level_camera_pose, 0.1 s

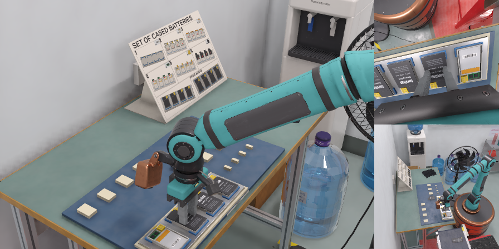R 4 814 879, 0 100 0, -56 -1 -83, 30. Camera 863, 0 53 85, 100 0 0
R501703470500600500444499417030

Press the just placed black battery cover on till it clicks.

R501702470500600499444499417030
